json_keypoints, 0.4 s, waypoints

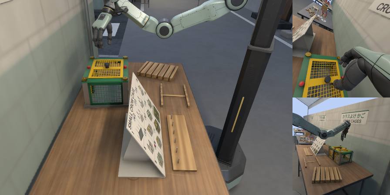R 662 413 330, -2 2 -100, 0 100 2, 59, tips 19 17 148, 31 95 150, 9 95 150, -13 48 80. Base. Camera -108 1321 737, 40 -74 -55, -87 -49 3
{"arm": {"points": [664.5, 410.7, 450.3, 662.3, 373.2, 329.7, 662.6, 452.5, 331.1], "thumb": [19.3, 16.9, 148.5], "index": [30.6, 95.4, 149.9], "middle": [8.5, 95.3, 150.1], "ring": [-13.4, 48.3, 79.7]}, "base": [0.0, 0.0, 0.000]}

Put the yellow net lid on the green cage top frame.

{"done": true}
